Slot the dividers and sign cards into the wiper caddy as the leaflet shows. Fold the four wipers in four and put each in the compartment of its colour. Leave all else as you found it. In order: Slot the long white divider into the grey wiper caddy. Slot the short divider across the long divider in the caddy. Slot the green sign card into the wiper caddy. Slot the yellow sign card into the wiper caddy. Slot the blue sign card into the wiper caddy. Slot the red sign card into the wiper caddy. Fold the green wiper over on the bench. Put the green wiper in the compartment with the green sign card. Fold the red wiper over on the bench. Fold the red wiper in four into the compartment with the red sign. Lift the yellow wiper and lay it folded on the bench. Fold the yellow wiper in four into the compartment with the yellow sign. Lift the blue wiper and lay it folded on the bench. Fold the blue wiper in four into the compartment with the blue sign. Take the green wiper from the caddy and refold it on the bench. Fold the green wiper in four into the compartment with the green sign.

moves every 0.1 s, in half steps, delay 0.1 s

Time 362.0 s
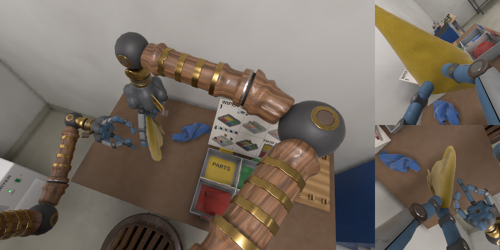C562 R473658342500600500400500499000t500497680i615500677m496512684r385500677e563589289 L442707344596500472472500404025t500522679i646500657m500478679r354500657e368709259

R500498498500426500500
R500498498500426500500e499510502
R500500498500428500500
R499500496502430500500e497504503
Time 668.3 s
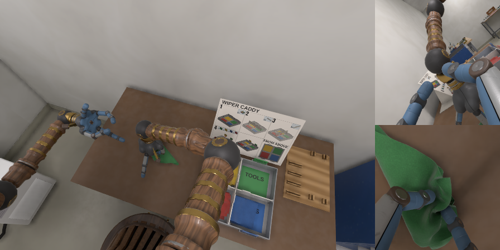C562 R459772349501600500405501532017t500483679i646500657m500519679r354500657e531647297 L417705356592474470469500405028t500524679i646500657m500477679r354500658e330697278

Rt500506499m500494499
Rt500506499m500493499
Rt500506500m500493499
Rt500505500m500493499
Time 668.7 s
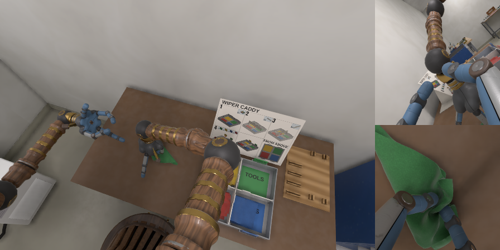C562 R459772349500600500405501532006t500489679i646500657m500514680r354500657e531647297 L417705356592474470469500405028t500524679i646500657m500477679r354500658e330697278

Rt500506496i500500501m500489494r501500501
Rt500519488i495500504m500471482r504500504
Rt500528480i493500506m500459468r507500506
Rt500531478i490500508m500456464r509500507
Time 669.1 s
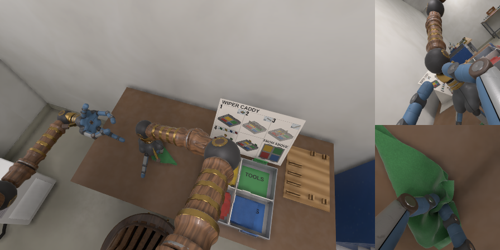C562 R459772349500600500405500532000t500492679i642500661m500512680r356500659e531647297 L417705356592474470469500405028t500524679i646500657m500477679r354500658e330697278

Ri493500505r510500507
Ri496500503r506500505
Ri499500501r502500501
Ri501500499
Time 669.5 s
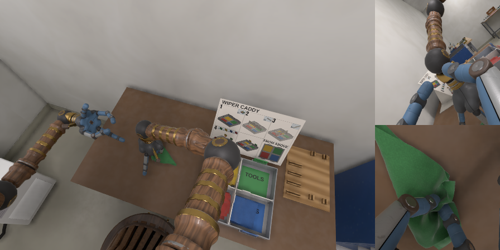C562 R458772349500600500405500532000t500492679i629500671m500512680r370500671e531647297 L417705356592474470469500405028t500524679i646500657m500477679r354500658e330697278

Rr501500501
Ri499500500r506500503
Ri496500502r506500503
Ri494500503r503500502
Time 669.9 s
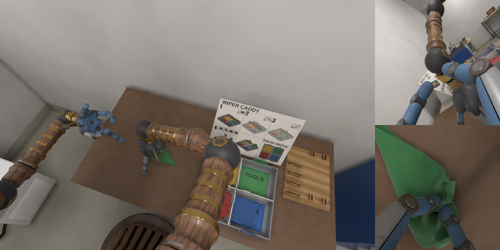C562 R458772349500600500405500532000t500492679i629500671m500512680r374500672e531647297 L417705356592474470469500405028t500524679i646500657m500477679r354500658e330697278

Ri493500504r505500502
Ri494500503
Ri494500503r503500501
Rr504500502
